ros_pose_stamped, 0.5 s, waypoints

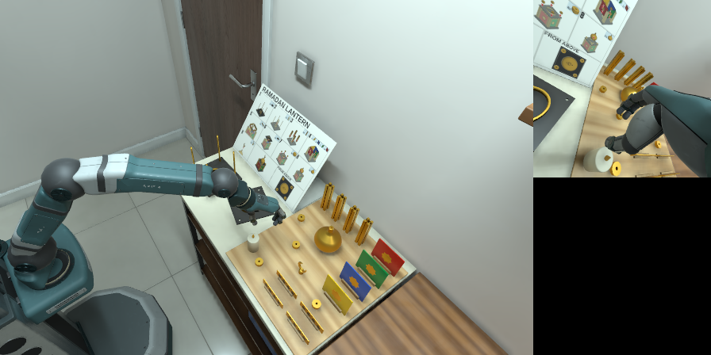R 627 -352 119, 0 0 -100, 84 -55 0, 47, tips 15 16 124, 24 78 125, 6 78 125. Base. Camera 230 -778 943, 46 50 -73, 75 -66 3
pose: {position: {x: 0.6266, y: -0.3523, z: 0.1188}, orientation: {x: 0.879, y: 0.477, z: 0.000, w: 0.001}}
gripper: {position: 0.0466}
thumb: {thumb_x: 0.0153, thumb_y: 0.0162, thumb_z: 0.1242}
index: {index_x: 0.0237, index_y: 0.0776, index_z: 0.1253}
middle: {middle_x: 0.0061, middle_y: 0.0781, middle_z: 0.1254}
base: {forward: 0.0000, left: 0.0000, turn_left: 0.000}

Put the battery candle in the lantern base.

pose: {position: {x: 0.5833, y: -0.3514, z: 0.1072}, orientation: {x: 0.887, y: 0.461, z: 0.000, w: 0.001}}
gripper: {position: 0.0468}
thumb: {thumb_x: 0.0155, thumb_y: 0.0161, thumb_z: 0.1242}
index: {index_x: 0.0236, index_y: 0.0777, index_z: 0.1253}
middle: {middle_x: 0.0061, middle_y: 0.0784, middle_z: 0.1250}
